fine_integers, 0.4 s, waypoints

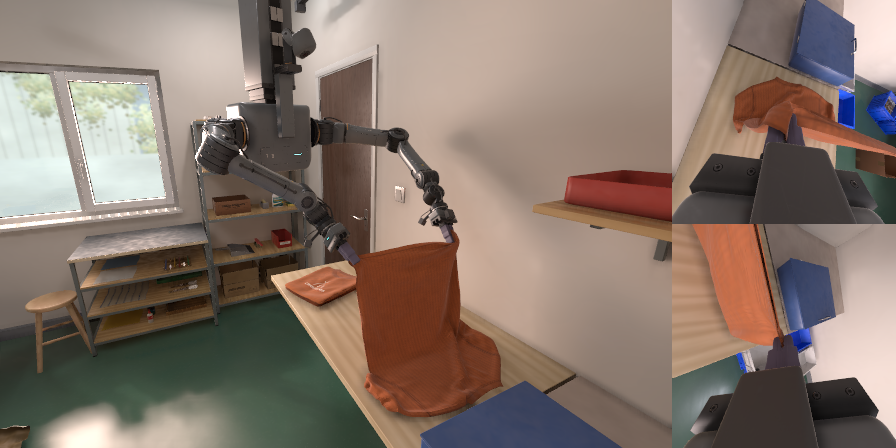R 570 -64 1189, 75 15 -64, 66 -22 72, 3. L 673 336 1188, 64 -31 -71, -20 -95 24, 7. Base. Camera 1276 -728 1587, -74 62 -27, 65 76 -2
57045,-6366,118944,19181,16422,10211,265,67310,33600,118765,26504,-1451,10141,689,0,0,0

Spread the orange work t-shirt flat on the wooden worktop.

60093,-7231,118913,19182,16411,10236,0,70307,32743,118712,26517,-1319,10225,0,-2834,789,18
